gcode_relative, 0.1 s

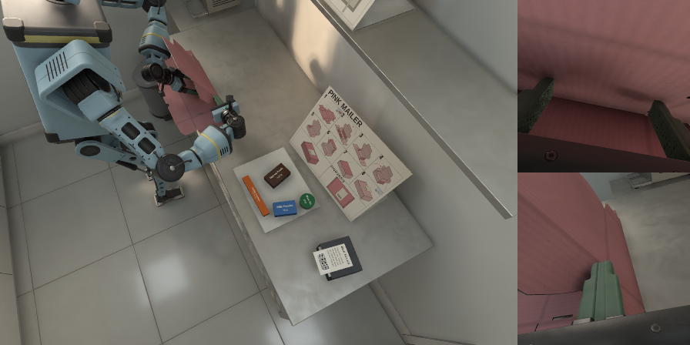R 438 -183 93, -5 98 -20, 100 5 -1, 0. L 384 4 18, 72 1 -69, -1 100 0, 100. Base. Camera 243 -1004 1071, 19 39 -90, 90 -44 0

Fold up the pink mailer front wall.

T1 G91 G1 X18.9 Y-0.6 Z1.8
